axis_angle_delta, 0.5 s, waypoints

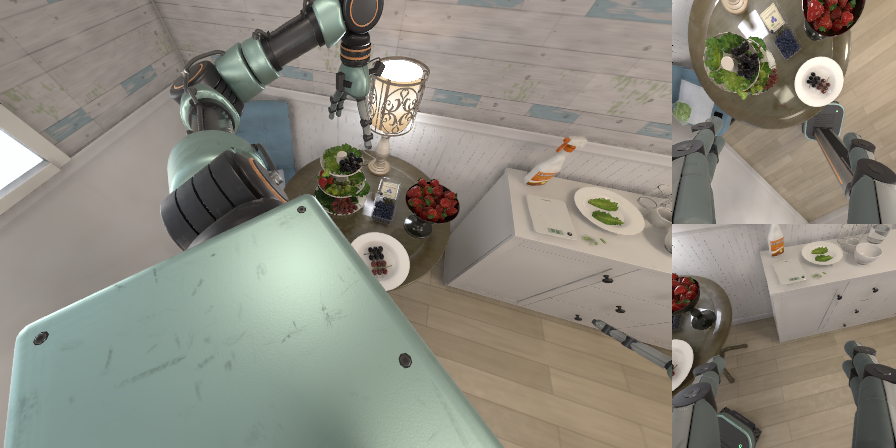R 634 -249 405, 59 33 -74, 48 -88 0, 126, tips 0 -75 146, 12 74 147, -12 74 147. L 402 476 563, 0 0 -100, 0 -100 0, 126, tips 0 75 145, 12 -74 147, -12 -74 147. Camera 91 60 917, 29 45 -85, 84 -54 0

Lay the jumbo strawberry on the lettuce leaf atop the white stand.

right position: 0.0 0.0 0.0
left position: 2.7 -0.9 -2.6; rotation: -0.33 -0.94 -0.12 4.0; gripper: 10.6; thumb: 0.0 -1.4 0.0; index: 0.0 1.4 0.0; middle: 0.0 1.4 0.0
